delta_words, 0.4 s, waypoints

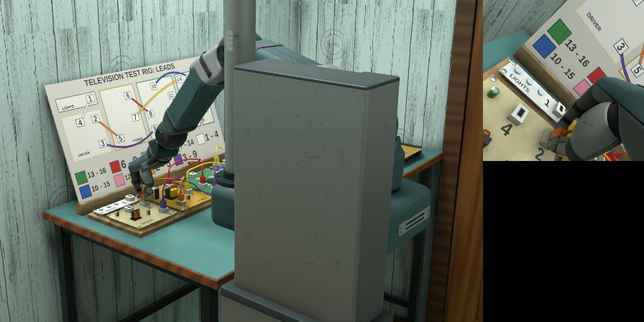R -258 647 1689, 1 99 15, -72 -9 69, 1, tips 14 35 124, 16 58 125, 7 45 63. Base. Camera 698, 0 31 95, 100 0 0

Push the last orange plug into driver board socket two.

R down 8 away 2 tipaway 1 ccw 1 tipright 1 close 1t504516495i503483494m500500501 B500500500
